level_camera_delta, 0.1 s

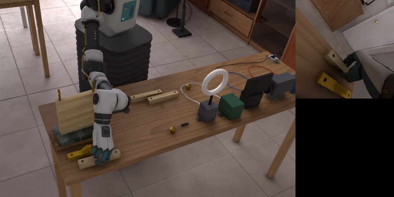R -112 945 784, -36 93 -12, 43 5 -90, 19, tips 15 33 125, 22 68 125, 3 67 125, -10 40 66, -21 39 60. Base. Camera 968, 5 63 77, 100 -8 0

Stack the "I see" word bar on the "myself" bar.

R500500500500500500485t499514496i500493498m501494499r499500500l501500500
